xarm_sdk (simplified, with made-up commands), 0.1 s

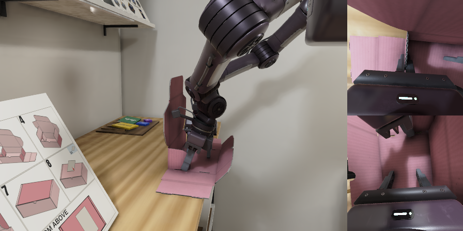R 428 5 819, -8 47 -88, 99 16 -1, 60. L 431 126 817, 33 7 -94, 18 -98 0, 3. Base. Camera 168 857 1137, 38 -90 -20, -92 -39 2
right.set_servo_cartesian([428.3, 5.2, 818.6, -179.5, -28.7, 98.8])
right.set_gripper_position(461)
left.set_servo_cartesian([431.0, 126.3, 817.4, -179.7, -19.9, 10.2])
left.set_gripper_position(23)
base.move(0.0, 0.0, 0.0)

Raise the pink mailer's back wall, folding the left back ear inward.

right.set_servo_cartesian([435.7, -28.2, 841.3, -171.9, -30.6, 84.4])
right.set_gripper_position(148)
left.set_servo_cartesian([431.1, 127.9, 801.2, -179.7, -18.6, 9.8])
left.set_gripper_position(0)
base.move(-0.1, 0.0, 0.0)
